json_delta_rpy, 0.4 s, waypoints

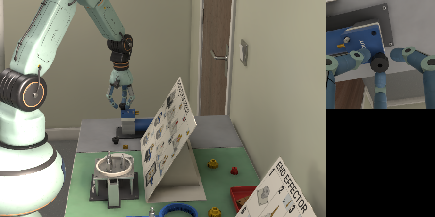R 386 236 121, 0 0 -100, -49 87 0, 33, tips 0 -25 146, 22 12 146, -21 12 146. Base. Camera -162 -1460 878, 36 84 -40, 92 -39 0

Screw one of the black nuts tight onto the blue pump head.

{"arm": {"position": {"x": 0.1, "y": 0.1, "z": 0.1}, "rotation": {"roll": -0.1, "pitch": -0.3, "yaw": 51.9}, "grip": 0.22, "thumb": {"thumb_x": 0.0, "thumb_y": 3.1, "thumb_z": 0.0}, "index": {"index_x": -1.9, "index_y": -1.0, "index_z": 0.0}, "middle": {"middle_x": 2.5, "middle_y": -1.0, "middle_z": 0.0}}, "base": {"forward": -0.1, "left": 0.2, "turn_left": 0.0}}
